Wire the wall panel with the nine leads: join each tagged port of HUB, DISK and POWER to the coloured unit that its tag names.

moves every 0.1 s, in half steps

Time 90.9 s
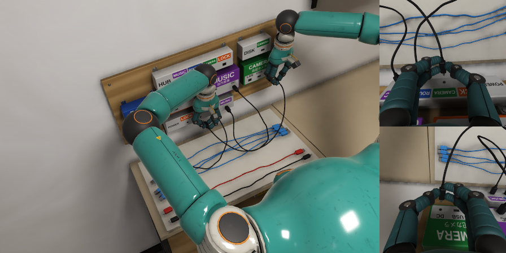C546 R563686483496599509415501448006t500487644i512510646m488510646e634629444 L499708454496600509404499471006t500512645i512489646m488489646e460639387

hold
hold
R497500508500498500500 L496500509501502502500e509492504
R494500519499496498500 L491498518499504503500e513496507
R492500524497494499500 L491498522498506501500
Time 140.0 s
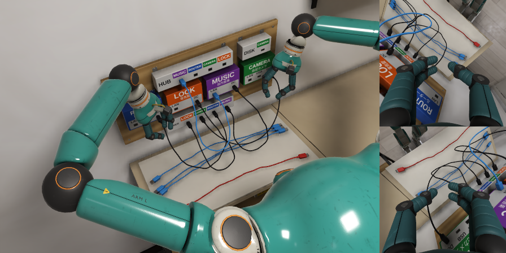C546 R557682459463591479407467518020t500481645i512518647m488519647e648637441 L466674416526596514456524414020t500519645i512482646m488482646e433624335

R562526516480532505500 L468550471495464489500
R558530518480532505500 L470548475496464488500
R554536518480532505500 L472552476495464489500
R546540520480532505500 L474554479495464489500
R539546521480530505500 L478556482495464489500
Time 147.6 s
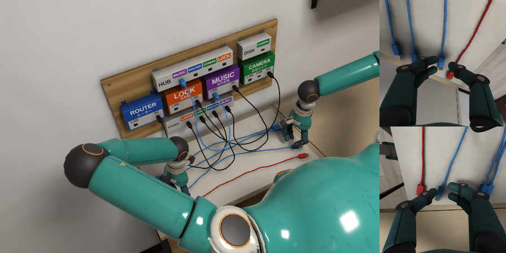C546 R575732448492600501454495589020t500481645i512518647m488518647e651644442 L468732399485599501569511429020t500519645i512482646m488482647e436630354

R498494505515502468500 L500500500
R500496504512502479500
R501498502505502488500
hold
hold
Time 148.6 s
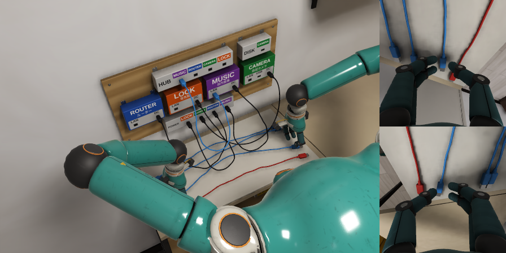C546 R576733449508599507472496596021t500480645i512518647m488519647e640644446 L466736399486599501566511425021t500519645i512481646m488481647e436631354

R504514496500532500500 L495516498
R503510496501530502500 L498510501
R503512496500526500500 L498510501
R502516499500516500500 L498510501
R503520501500508500500 L498510501
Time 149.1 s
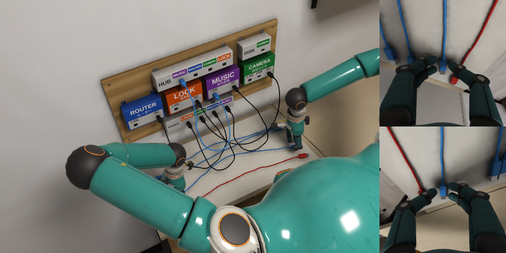C546 R577737448509599505494496600021t500480645i512518647m488519647e640646447 L466739399486599501565510425021t500519645i512481646m488481647e436633355

R503516501 L500508500
R503512501 L500506500
R500506500
hold
Lt500501500
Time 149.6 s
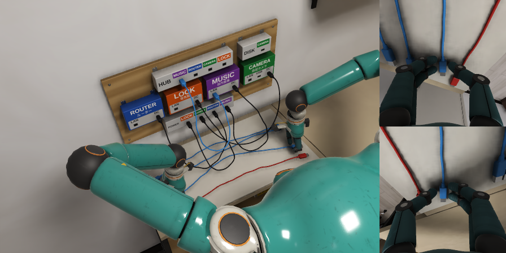C546 R577739448509599505495496600021t500480645i512518647m488519647e640648447 L466740399486599501565510425021t500519645i512481646m488481647e436633356

hold
R500500500
Rt500502500i500498500m500498500 Lt500500501i500501500m500502500
R501502502500502500500t500505500i500495500m500495500 L499504498500498500500t500496500i500505500m500506499
R499504503500504500500 L497506499500494500500m500506500
R499506503500504500500t500505500i500495500m500495500 L498510501500492500500t500496500i500505500m500505500
R498506501500504500500t500505500i500495500m500495500 L496512502501492502500t500496500i500505500m500505500
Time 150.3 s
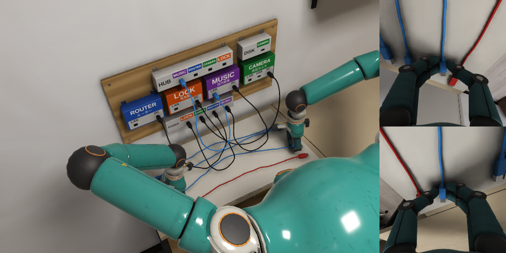C546 R577739448509599504497496600013t500484646i512514647m488514647e639648447 L466740399486599501568510428013t500516645i512486647m488486647e435634356

R499506503500504500500t500499500i500499500m500495500 Lt500501501i500505500m500502500
Rt500506498i500494498m500495498 L495512503t500495498i500505498m500506498
Rt500516492i500487494m500488494 Lt500485494i500512495m500513495
R498506501t500526487i500481491m500482491 Lt500476488i500518491m500519491
R498498501502496499500t500526486 L497502504501502502500t500476488i500518491m500518491
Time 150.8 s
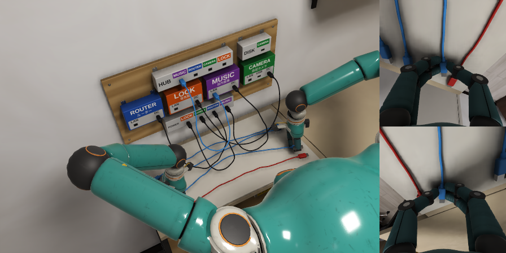C546 R577740448509599504498496600009t500486645i512512646m488511646e639648447 L466740399486599500569510428008t500514644i512489646m488489646e435634356

R498488501502490499500t500525487i500482492 L499492503501508502500m500518491
R510474484500482500500t500521490i500484493m500485493 L514478488501518502500i500517492
R528464462500476500500t500517493i500487495m500488495 L535466467500526500500t500481491i500514494m500516493
R525458456500470500500e531468482 L543456465500532500500t500485493i500511495m500513494e502470481
R505452464500464500500t500517492 L538448483503534501500e505466484
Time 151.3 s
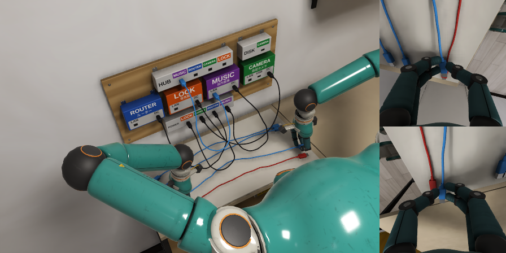C546 R581731441508599507477495597009t500486645i512512646m488512646e645644444 L473732394486599504552511415007t500514644i512489646m488489646e435630352

R484448477500462500500t500518492i500486494e500482496 L527444505502536499500e507466483
R471446487501462502500t500517492i500487494e490476498 L518442518502538499500e508466485
R468448494501462502500t500518492i500486494 L514442524500538500500t500484493i500512495
R462442496501462502500t500517492i500487494m500488495 L512434530502538499500
R462448496498462501500 L508442530502538499500
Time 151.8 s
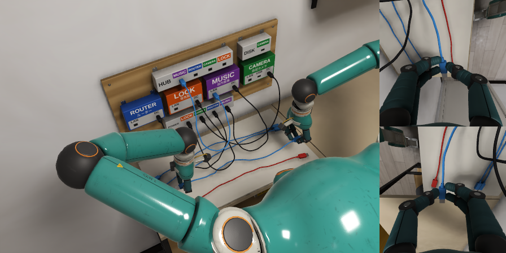C546 R574718438504599510447494584009t500486645i512512646m488512646e643636443 L477717399489599510523512403007t500514644i512489646m488489646e437621348

R462446501500462500500 L503440532502538499500
R462446504501462502500 L501440533502540499500
R462446504501462502500 L501440533502540499500
R462446505501462502500 L498440532502538499500
R462448508501462502500 L495440534502538499500e506486490
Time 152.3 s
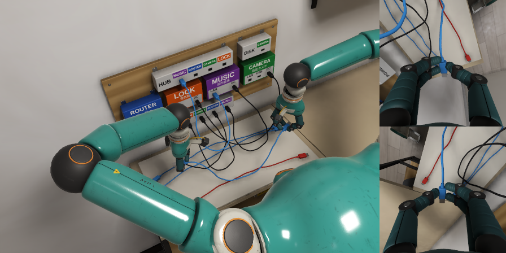C546 R564703439499599511420492560009t500486645i512512646m488512646e638631444 L478701408494599515487514402007t500514644i512489646m488489646e438618343

R461450511498462501500e478478500 L493442535502538499500e505488493
R460450513498462501500 L493442535502540499500e503494496
R459448516501462502500 L491442536502540499500e504492498
R461452515501462502500 L489444537502538499500
R460452518501462502500 L487444538504538498500
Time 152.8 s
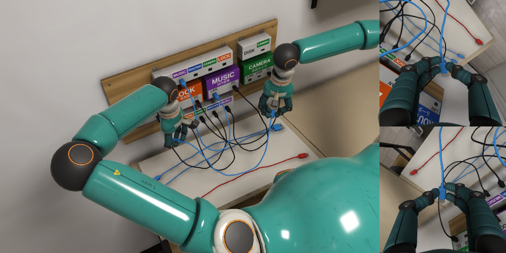C546 R552688443493599510404491525009t500486645i512512646m488512646e631626444 L475684418502598517451516415007t500514644i512489646m488489646e439615342

R458450519501462502500 L485448541504538498500
R459452520501462502500 L483454546504538498500
R460454522501462502500 L484460553504540498500
R458456523501462502500 L486484554503540501500
R459456525501462502500 L488512553503538501500e510512542
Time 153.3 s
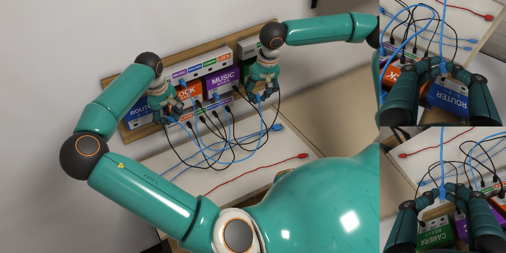C546 R540675448488599507401489489009t500486645i512512646m488512646e623624445 L472675432510598517424519438007t500514644i512489646m488489646e441616349

R459456525501462502500 L494536546504538500500m500514494e507518541
R458456528501462502500 L503550537504538500500m500513494
R458456528501462502500 L517552530505536502500
R459456529503462501500 L530544530506534504500
R456458533503466501500e450488494 L534528528505526506500
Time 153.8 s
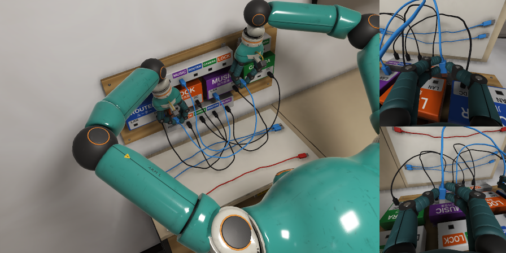C546 R529662456485599503411488455009t500486645i512512646m488512646e611623445 L476687441514598517407519467007t500514644i512489646m488489646e442622359

R455462540501474502500 L529510526503516505500
R465474537501484502500 L516498519
R478488529t500518491i500486494
R490498516t500517492i500487495 L500500500502500499500
R498500505
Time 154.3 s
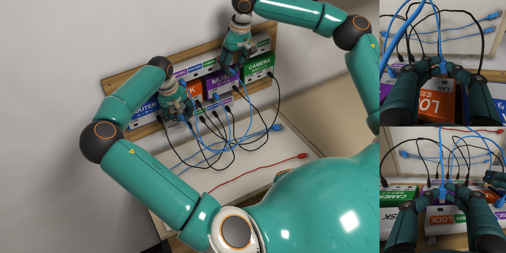C546 R522658463484599502416488447009t500486645i512512646m488512646e601622444 L479687444514597518406518472007t500514644i512489646m488489646e444623364

hold
hold
R496500509500502496500 L496500511498504505500
R491500518501504493500 L494500519496508509500
R489500523502506490500 L493500521496510509500
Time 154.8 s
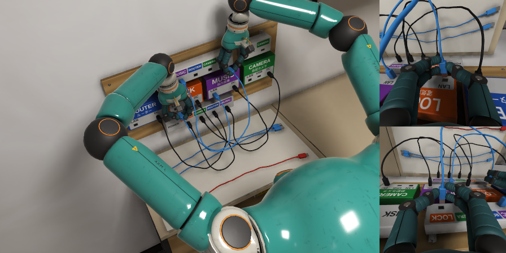C546 R521658466488599503415491449009t500486645i512512646m488512646e598622443 L478687447510598515404514476007t500514644i512489646m488489646e446623366

R489498523502506490500 L494502519496508506500
R492498515501504493500 L494500514498504505500
R495500512 L495498512e508498507
R496500511503502501500 L495498512e507496505
R497502513 L495498512502498499500e504498504
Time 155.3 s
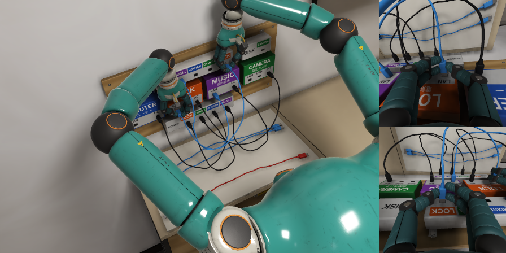C546 R519658470491600504413495451009t500486645i512512646m488512646e591622442 L476687450508599514403511478007t500514644i512489646m488489646e449623370

R498504514 L493498513t500483492i500513494m500514493
R496500515503502501500t500519491i500484493m500486494 L491496513503498501500t500481491i500515494m500516493
R498502514t500522489i500482492m500484493 L493498513t500479489i500517492m500518491
R499502512500502500500t500524487i500480490m500482491 Lt500478489i500518492m500520491
hold
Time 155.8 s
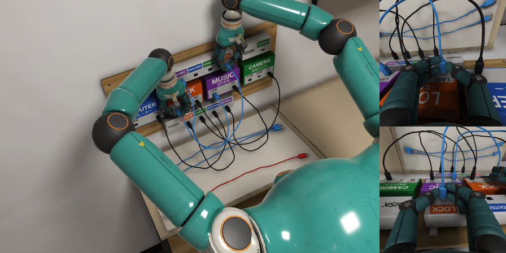C546 R519658471491600505413495452008t500487645i512512646m488512646e590623442 L476687451508599515403511478007t500513644i512489646m488489646e449624371

Rm500481491
Ri500480491
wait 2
R498504514502504504500 L493498513
R496504520504506504500 L491498518504498503500
R496504524504506504500 L487496522
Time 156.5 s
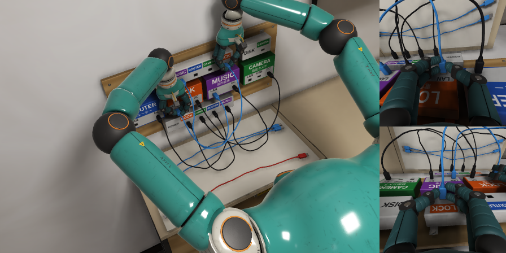C546 R518658472490599506412494453008t500487644i512513646m488512646e591623442 L475687451507599515403511478007t500513644i512489646m488488647e450624371

R498504528504506503500 L484496526505496502500
L484498526
R500504518503502501500 L487498520
R500502509499498498500 L495500512501500502500
R500500500496498497500 L500502504498502501500
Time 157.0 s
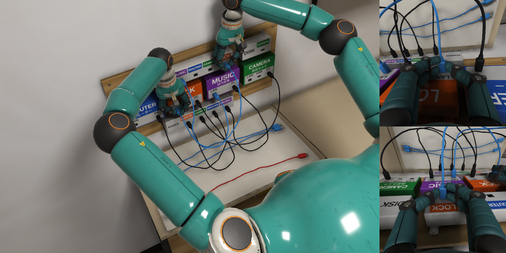C546 R518658472490599506412494453008t500487644i512513646m488513646e591623442 L475687452507599515403511478007t500512644i512489646m488488647e450624371

R501500497e499492498 L503502501496502502500
R501500497500498500500e505492497 L504502498498500501500
R501500497500498500500t500521489i500483492m500483492
Rt500522489i500482492m500482492 Lt500478488
Rt500520490i500484493m500484493 Lt500480490i500517493m500519491
Rt500522488i500482492m500482492 Lt500478488i500519491m500520490
Rt500518491i500485494m500486494 Li500518492
R499500498t500506497i500495498m500495498 L502500499t500484492i500513494m500514493
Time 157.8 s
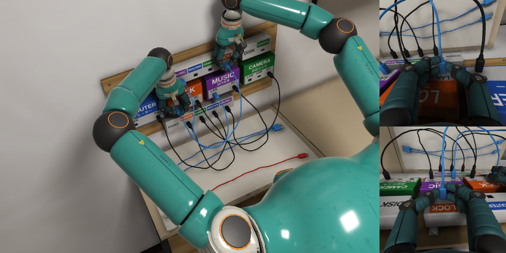C546 R518658472490599505412494452008t500487644i512513646m488512646e591622441 L475687452508599514403511478007t500513644i512489646m488489647e450624371

R500500500t500499500i500501500m500501500 L500500500t500496499i500502499m500503498
Rt500498500i500502500m500502500 L498498501498500501500t500505501i500494500m500495499
R502498499t500497500i500503500m500503500 L499496498t500507502i500493501m500494500
R504488491t500498500 L500484491t500507502i500493501m500494500
R513476480 L497470481t500504501m500496500
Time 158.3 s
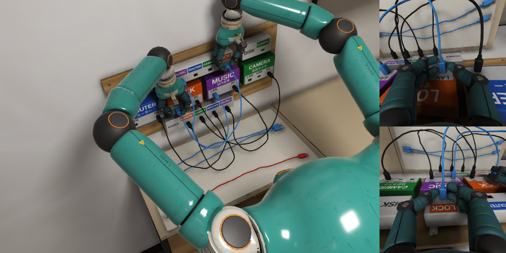C546 R519658471490599505412494452014t500484645i512515646m488515646e591622441 L475686452508599514403511478017t500517645i512484646m488484646e450624371

R528472462498504501500i500502500m500502500 L490454462500498500500t500501500i500499500m500498500
R543480447496508502500t500499500 L485444447499494498500
R560500455490516503500 L481442449497482495500e483472453
R569520472485524505500t500498501i500501500m500501500 L479448457495472489500m500501500e488476457
R572532489479530508500 L480468461494466487500
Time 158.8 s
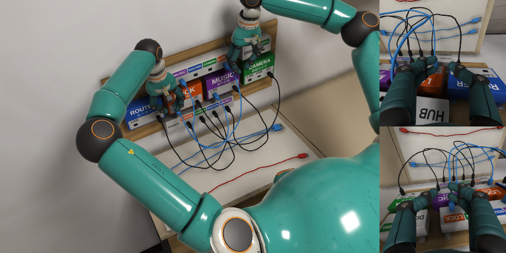C546 R531655461488599501408489463018t500482645i512518647m488517646e608620444 L471671440510599514407514466021t500520646i512481647m488481646e445617359

R570534497479532508500e588522510 L482494460493466486500
R567534500479532508500e582520504 L483512457494464487500
R564534502479530508500e582524499 L482522455494464487500
R563538505479530508500e579526497 L482528455494464487500
R562540507479532508500e578526490 L481530458494464487500
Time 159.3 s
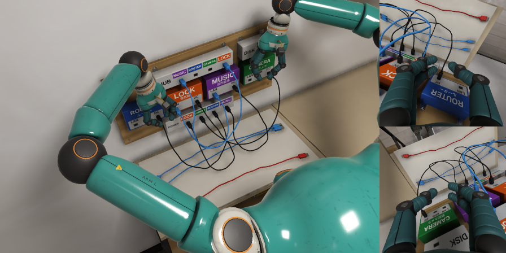C546 R549664460478597487403477495020t500481646i512518647m488518646e631627444 L466674428517598513426522436021t500519646i512481647m488482646e439619347

R561542510481532507500 L480530459496464487500
R560542513481532507500 L477530458496464487500
R558546514479532508500 L473530460494464487500
R555548515479532508500 L472530462494466487500
R551552517481532507500 L472532467494466487500
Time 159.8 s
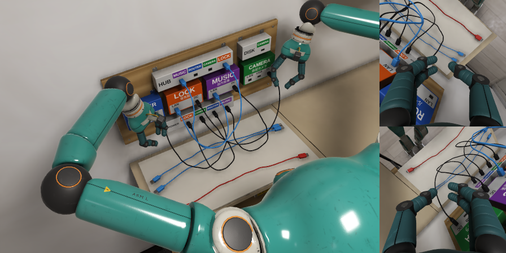C546 R563675463467592478407472526020t500481646i512518647m488518646e649634439 L460681418524596515452525416021t500519646i512481647m488482646e433623334

R547554519481532507500 L471534470494464487500
R541556520480532510500 L471540474494464487500
R537560520482532509500 L474544479495464489500
R532564520481532507500 L479548484495464489500e495512476
R527564518479530508500e521514488 L484550486494464487500e496510484
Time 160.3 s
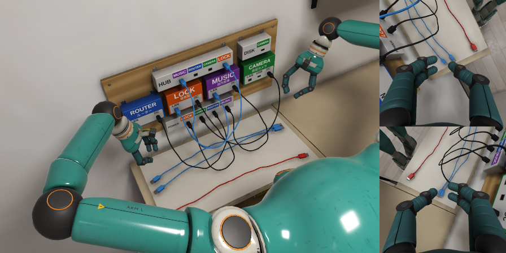C546 R574690469452584475422473557020t500481646i512518647m488518646e660641434 L453692411528594519485524404021t500519646i512481647m488482646e430628325

R520566517481530507500 L487552491496464487500e496512487
R513568518481532507500 L488554495496464488500
R508572516482532509500 L491556496495464489500
R503572514482532509500 L495558498494466487500
R499572512481532507500 L497556499496466487500
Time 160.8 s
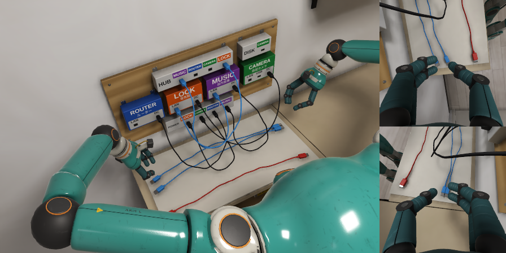C546 R578710474438574477447482583020t500481646i512518647m488518646e663646433 L450708409532591525524518404021t500519646i512482647m488482646e429632323

R496572511481532507500 L499556498496464487500
R491574509482530509500 L500556500495464489500
R485574505486526507500 L503556501495464489500
R478560500490518503500 L503562501496466488500
R475540495494510501500e493532508 L502562499496470488500e497510517
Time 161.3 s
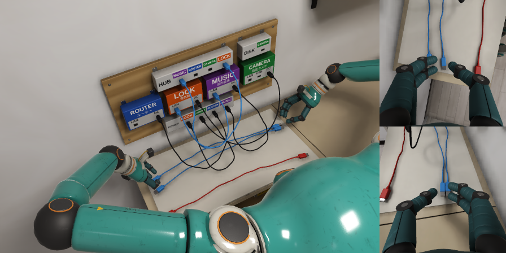C546 R575728476428568482469492595020t500481646i512518647m488518646e662656436 L451722409533589531553510416021t500519646i512482647m488482646e427636325

R484520495498504501500e497524504 L500544500496480493500
L500522500499488498500
L500508500
hold
hold
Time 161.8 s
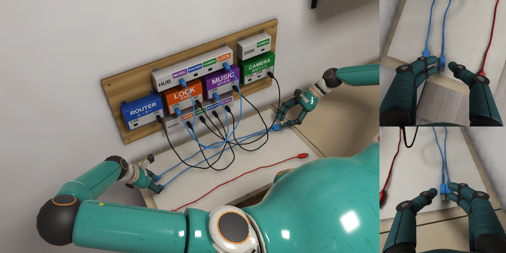C546 R572731475428567483472494596020t500481646i512518647m488518646e662659436 L451731409532588534564506424021t500519646i512482647m488482646e427637327

hold
R485502492511500504500t500501500i500499500m500499500 L513506507499502498500
R471506481519500506500 L525512514496502496500
R458508474518500505500 L533518522494502496500
R454508474511500504500 L534520523496504496500
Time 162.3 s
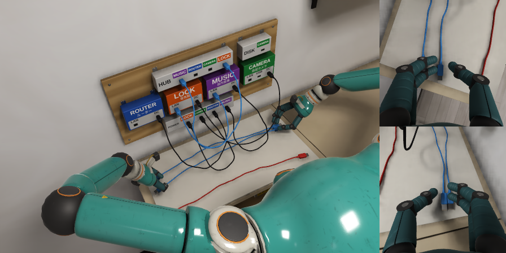C546 R565733471426566490472482594018t500482646i512517647m488517646e662659436 L456733413535589531563502422021t500519646i512482647m488482646e428638333

R465506479 L527522518
R483504488 L515524513497500499500
R489506496 L508522507
R489516496 L505520502500500500500
R488520499 L504512496
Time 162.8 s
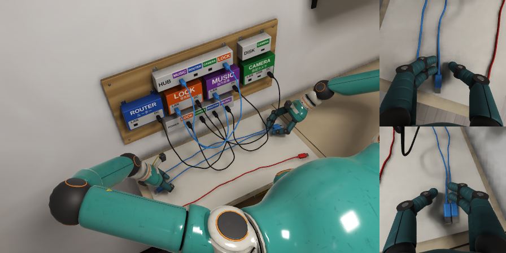C546 R561736469425566491472482594018t500482646i512517647m488517646e660661437 L460739415536588530562501422021t500519646i512482647m488482646e428640339

R488520499 L505502488
R494514496 L511500477
R501508493 L514502471
R505502488497500499500 L517502462
R510502479495500498500 L519502457
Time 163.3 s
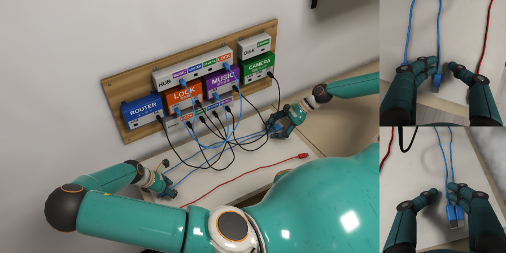C546 R560738467425566490472483595018t500482646i512517647m488517646e659663438 L463739409536588530562501422021t500519646i512482647m488481647e428639335

R517502462495500498500e513482491 L521502456e496500464
R525500447492500497500 L521502456e495506462
R529498441492500497500m500499500 L519502457e495508462
R530498438492500497500m500498500 L516500461m500503500
R528498439492500497500 L511490477
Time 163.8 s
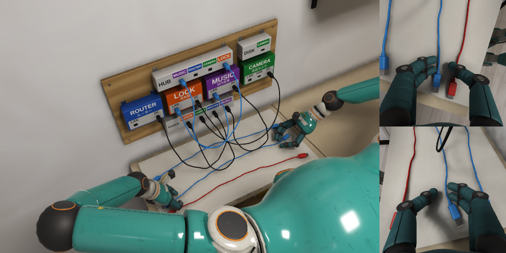C546 R567738452427567486472490596019t500482646i512517647m488518647e665657433 L468739397536588530562501422021t500519646i512482647m488481647e427640325

R526498445492500497500 L503480492496500502500m500503500
R519492462495500498500 L497478499488500512500m500501500
R512486479496500497500m500499500 L496484500483500524500m500499500e504490527
R505482493502500490500 L496490502479500530500m500499500
R501482502505500479500 L494494501478498531500
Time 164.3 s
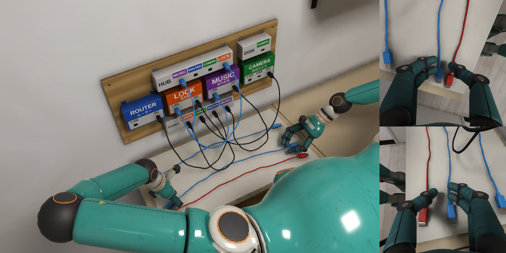C546 R571735445430569484472493596018t500482646i512517647m488517647e669652429 L467735396522596520562502422020t500519646i512482647m488482647e427637328

R500488504507502470500 L492494502478498531500
R500492504509502464500 L491492500478498531500
R501494506509502464500 L490492498478500531500
R502494508511502463500 L490494498480500528500e521480565
R501494506510504462500 L494496501487500518500e518484545
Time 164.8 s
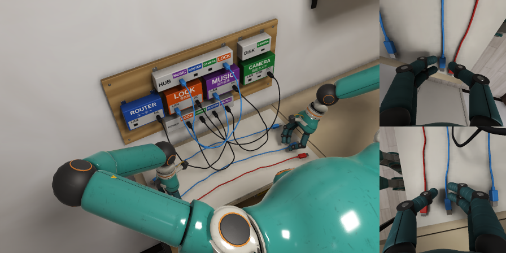C546 R572734446457590492471495596018t500482646i512517647m488516647e662645434 L463733395492600499562504422020t500519646i512482647m488482647e432632345

R503496505510504462500 L497498499494498510500
R501492506511502463500
R501496506511502463500
R502494508511502463500e437482531 L500500500
R502494508511502463500
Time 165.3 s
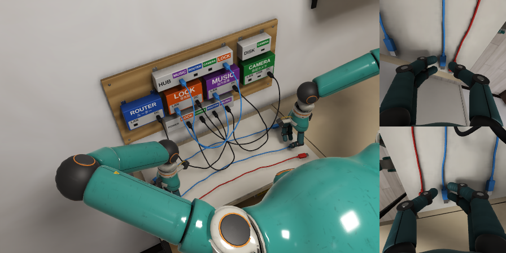C546 R573732448491600502472495596018t500482646i512517646m488516647e648642442 L463733395489599497563505422020t500519646i512482647m488482647e433631347

R504494507510502466500
R503496505508502471500
R501500502505502482500
R500500500
hold
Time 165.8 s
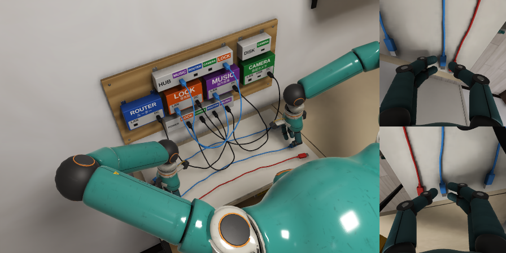C546 R574732449508599507472495596018t500482646i512517647m488516647e637640447 L463733395489599498563505422020t500519646i512482647m488482647e433631347

hold
hold
R502506499500496500500t500499500i500502500m500502500 L498508501
R503512501500490500500 L496516500
R505516502500486500500 L495522498
R506520504500486500500t500499500 L497522499
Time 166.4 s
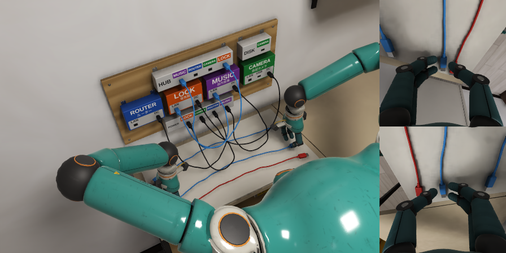C546 R575733449508599508468495595020t500481646i512518647m488518647e637641447 L463735395490599498563505422020t500519646i512482647m488482647e433633348

R505522502 L497520499
R504522503500496500500 L497516499
R501518502 L498512501
R501514502 L500508500
L500506500
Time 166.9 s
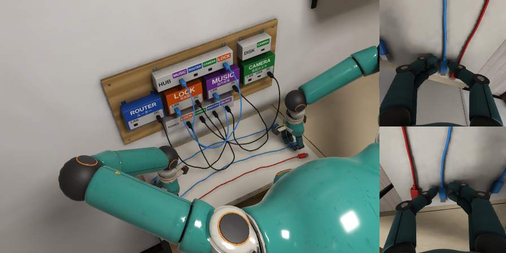C546 R576739450507599508462495593021t500480646i512519647m488518647e637644447 L462740395490599498563505422020t500519646i512482647m488482647e433635350

hold
hold
hold
hold
hold
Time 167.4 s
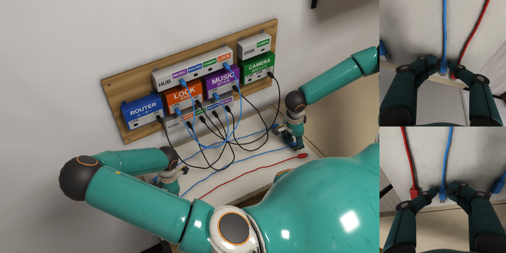C546 R576739450507599508462495593021t500480646i512519647m488518647e637644447 L462740395490599498562505422020t500519646i512482647m488482647e433635350

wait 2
R502502499500504500500t500503500i500498500m500497500 L499502498t500497500i500503500m500503500
R503504501500508500500t500506500i500495500m500494500 L499504498t500495500i500505500m500505500
R501506502500510500500 L499506498t500495500i500505500m500505500
R502506504500510500500t500506500i500495500m500494500 L499508498t500495500i500505500m500506500
R500508504t500506500i500495500m500494500 Lt500497500i500505500m500503500
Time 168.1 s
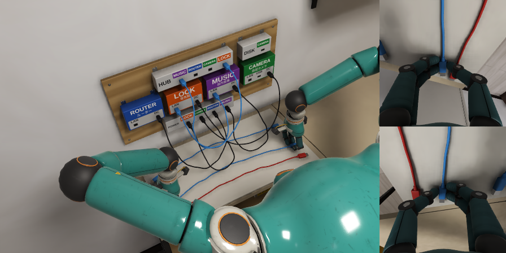C546 R576739450508599507468495595014t500484646i512515647m488514647e637644447 L462740395490599498563505422013t500516645i512486647m488486647e433635350

Rt500501500i500495500m500499500 Lt500496498i500504498m500504498
Rt500506498i500496499m500495498 Lt500486494i500511495m500512495
R499506503t500516492i500489495m500488494 Lt500477488i500518491m500518491
R500498500500494500500t500525487i500483492m500481491 L498496501500506500500t500475487i500519491m500520491
R500486496500488500500t500527485i500482491m500480490 L501484497500512500500m500519491
